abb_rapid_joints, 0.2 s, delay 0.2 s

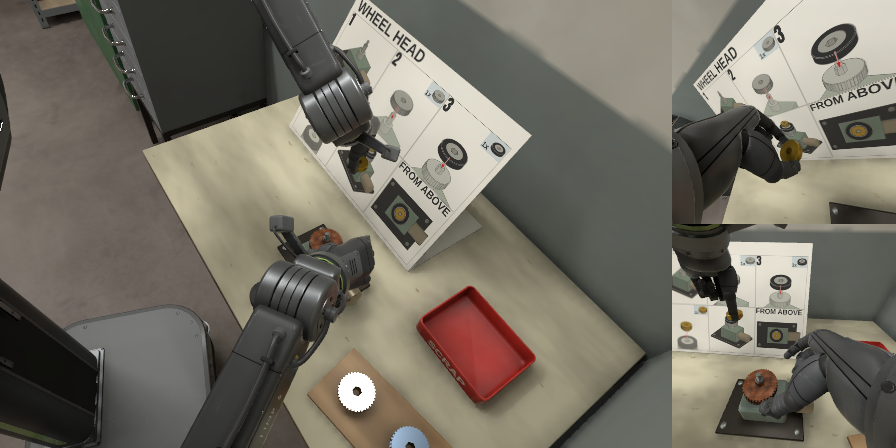R joints 34 45 -48 115 47 -49 63, 503 -73 923, -5 63 -78, 100 8 0, 45, tips 12 0 105, 13 79 105, 5 37 62, -8 34 55, -18 33 50. L joints 108 5 -129 84 81 -78 129, 574 63 954, 0 0 -100, -64 -77 0, 15, tips 13 -20 104, 13 -57 105, 6 -37 53, -8 -36 47, -18 -35 43. Torso joints 741. Base. Camera 374 -377 1458, 21 53 -82, 96 -25 9
T_ROB_R: MoveAbsJ [33.8,45.2,-48.4,114.6,46.9,-49.2,63.4], vmax, fine, tool0;
T_ROB_R: g_MoveTo 45.0;
T_ROB_R: Set_thumb [12.5,-0.1,104.7];
T_ROB_R: Set_index [12.6,78.5,105.3];
T_ROB_R: Set_middle [5.0,36.5,62.1];
T_ROB_R: Set_ring [-8.0,33.7,55.2];
T_ROB_R: Set_little [-17.8,32.6,50.1];
T_ROB_L: MoveAbsJ [107.9,5.2,-128.7,84.1,81.5,-77.5,129.2], vmax, fine, tool0;
T_ROB_L: g_MoveTo 14.6;
T_ROB_L: Set_thumb [12.9,-20.1,104.1];
T_ROB_L: Set_index [13.2,-57.0,104.8];
T_ROB_L: Set_middle [5.8,-37.5,52.8];
T_ROB_L: Set_ring [-8.2,-35.5,47.1];
T_ROB_L: Set_little [-18.1,-34.9,43.1];
Set_torso [740.6];
Set_base [0.0,0.0,0.0];

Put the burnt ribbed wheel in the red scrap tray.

T_ROB_R: MoveAbsJ [32.7,42.0,-50.7,112.5,42.3,-47.8,64.9], vmax, fine, tool0;
T_ROB_R: g_MoveTo 40.5;
T_ROB_R: Set_thumb [12.7,2.4,105.0];
T_ROB_R: Set_index [12.8,76.7,105.7];
T_ROB_R: Set_middle [5.0,36.5,62.9];
T_ROB_R: Set_ring [-9.0,33.7,55.2];
T_ROB_R: Set_little [-17.8,33.6,50.1];
T_ROB_L: g_MoveTo 0.4;
T_ROB_L: Set_thumb [13.7,-36.2,99.3];
T_ROB_L: Set_index [15.3,-41.1,99.8];
T_ROB_L: Set_ring [-8.3,-34.9,47.4];
T_ROB_L: Set_little [-17.9,-34.9,43.1];
Set_base [0.0,-0.1,0.0];
